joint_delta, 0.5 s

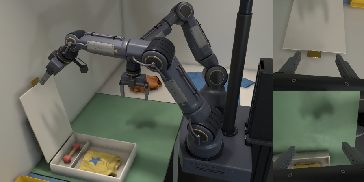R joints -13 34 23 99 -33 65 -39, 422 -38 231, 0 0 -100, -100 -1 0, 110. L joints -14 30 -10 60 -20 50 8, 690 232 446, 68 0 -73, 0 100 0, 81. Torso joints 558. Base. Camera 13 1131 984, 28 -82 -50, -95 -30 -3

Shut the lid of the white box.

L488522498469494493513500 B500500500
